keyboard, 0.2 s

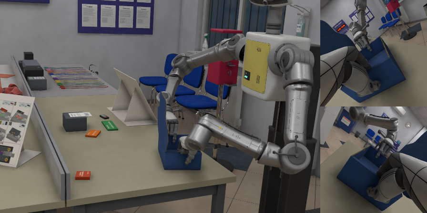R 93 619 1780, 6 93 -35, 20 -35 -91, 0, tips 17 40 133, 17 62 135, 7 50 66, -12 46 60. L 142 619 1545, -9 94 34, 19 35 -92, 1, tips 17 -39 133, 17 -62 134, 7 -50 66, -11 -47 60. Base. Camera 667, 1 25 97, 100 -5 0

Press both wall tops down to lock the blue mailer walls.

R> thumb 0 -3 0 index -1 6 2 L> x1 thumb 0 3 0 index -1 -1 0
